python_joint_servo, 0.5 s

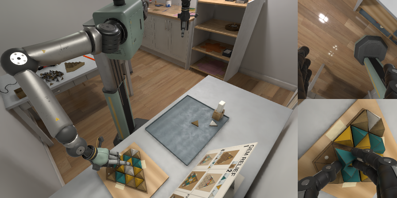R joints 73 123 -127 102 -22 20 48, 157 -601 913, 38 21 -90, 85 30 43, 17, tips 0 -19 145, 23 16 147, 0 16 147, -23 85 142. L joints -1 123 2 128 -69 25 -136, 366 423 1194, 0 0 -100, 0 -100 0, 126, tips 0 76 145, 23 -74 147, 0 -74 147, -23 -74 147. Torso joints 873. Base. Camera 465 -870 1653, -24 69 -68, 96 26 -7
right.servo_j([1.269, 2.143, -2.215, 1.776, -0.380, 0.351, 0.844])
right.gripper.move(0.017)
right.move_thumb(0.000, -0.019, 0.145)
right.move_index(0.023, 0.016, 0.147)
right.move_middle(0.000, 0.016, 0.147)
right.move_ring(-0.023, 0.085, 0.142)
left.servo_j([-0.013, 2.139, 0.028, 2.239, -1.202, 0.444, -2.377])
left.gripper.move(0.126)
left.move_thumb(0.000, 0.076, 0.145)
left.move_index(0.023, -0.074, 0.147)
left.move_middle(0.000, -0.074, 0.147)
left.move_ring(-0.023, -0.074, 0.147)
torso.move(0.873)
base.move(0.000, 0.000, 0.000)

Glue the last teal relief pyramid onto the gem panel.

right.servo_j([1.330, 2.106, -2.322, 1.719, -0.323, 0.370, 0.856])
right.move_thumb(0.000, -0.020, 0.145)
right.move_index(0.023, 0.017, 0.147)
right.move_middle(0.000, 0.017, 0.147)
